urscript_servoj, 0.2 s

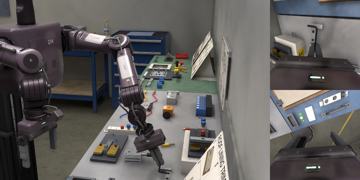R joints -21 121 14 124 -65 18 138, 384 -343 211, 0 0 -100, 0 -100 0, 110. L joints 89 -1 -123 61 -55 -11 -100, 633 23 49, 42 10 -90, -88 -22 -43, 4. Torso joints 809. Base. Camera 1018 -998 694, -41 86 -31, 90 43 -1
servoj([-0.3751, 2.1150, 0.2506, 2.1636, -1.1349, 0.3154, 2.4061]) # right
rq_move(0) # right
servoj([1.5570, -0.0118, -2.1460, 1.0616, -0.9649, -0.1846, -1.7502]) # left
rq_move(246) # left
set_torso([0.809])
set_base([0.000, 0.000, 0.0000])

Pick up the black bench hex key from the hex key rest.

servoj([1.6106, 0.0115, -2.0487, 1.0218, -1.1197, 0.0275, -1.7495]) # left
rq_move(255) # left
set_base([0.000, 0.000, -0.0005])
